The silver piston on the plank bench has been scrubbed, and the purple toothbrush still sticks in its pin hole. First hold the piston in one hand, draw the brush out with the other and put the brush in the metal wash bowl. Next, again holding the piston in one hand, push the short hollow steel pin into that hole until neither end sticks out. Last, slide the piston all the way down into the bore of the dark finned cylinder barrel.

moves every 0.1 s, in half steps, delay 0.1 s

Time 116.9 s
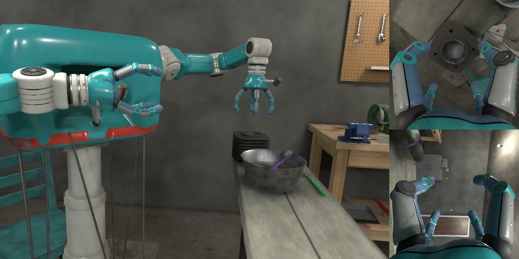C513 R474516405593499536523426437084t500451623i548500623m500548623r451500623e362524343 L550536512501600499492499400100t500557623i557500623m500444623r444500623e514500575

L494452500
L496472499
L496488499
hold
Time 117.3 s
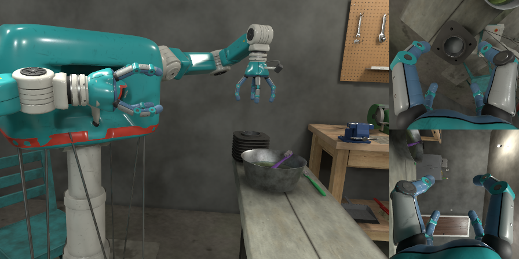C513 R474516405593499536523426437084t500451623i548500623m500548623r451500623e362524343 L549529512501600499492499400100t500557623i557500623m500444623r444500623e515498574

hold
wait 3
L494502500
hold
hold
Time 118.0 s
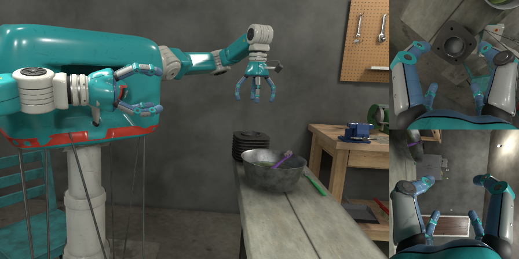C513 R474516405593499536523426437084t500451623i548500623m500548623r451500623e362524343 L549529512501600499492500400100t500557623i557500623m500444623r444500623e515498574

L495500497
hold
hold
hold
hold
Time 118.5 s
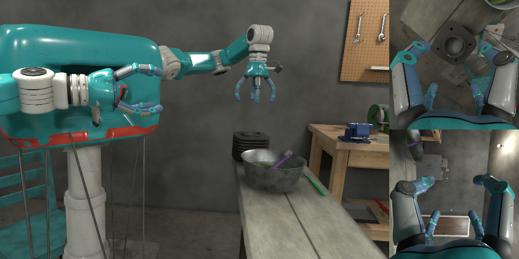C513 R474516405593499536523426437084t500451623i548500623m500548623r451500623e362524343 L549529512501600500492500400100t500557623i557500623m500444623r444500623e515498574

hold
hold
hold
hold
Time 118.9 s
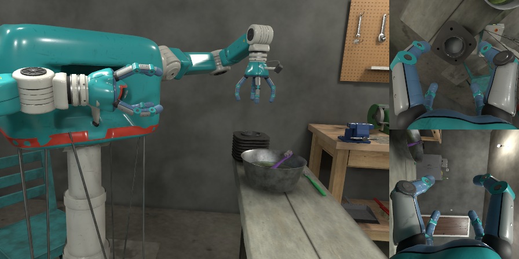C513 R474516405593499536523426437084t500451623i548500623m500548623r451500623e362524343 L549529512501600499492500400100t500557623i557500623m500444623r444500623e515498574

hold
hold
hold
hold
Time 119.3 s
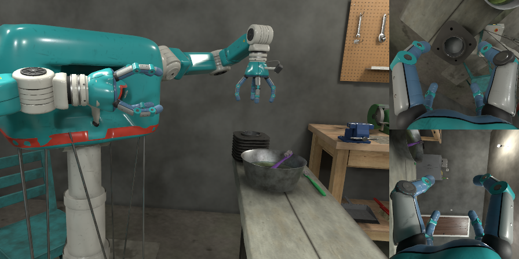C513 R474516405593499536523426437084t500451623i548500623m500548623r451500623e362524343 L549529512501600499492500400100t500557623i557500623m500444623r444500623e515498574

done
